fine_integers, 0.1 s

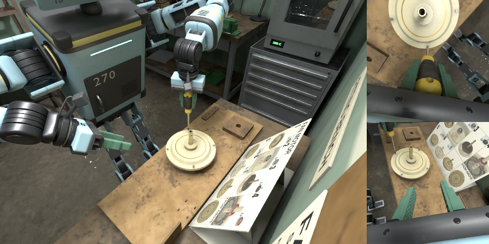R 447 -202 289, 34 70 -63, 93 -15 34, 46. L 405 104 215, -1 0 -100, -88 -48 1, 32. Base. Camera 807 -335 694, -50 51 -69, 73 69 -2
44665,-20198,28894,-18441,-18378,-11790,4645,40543,10374,21497,27009,-16001,-123,3196,0,0,0

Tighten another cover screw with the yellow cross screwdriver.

44710,-20209,28874,-18442,-18376,-11783,4645,40638,10404,21200,26997,-16097,39,38,-2,-4,-3
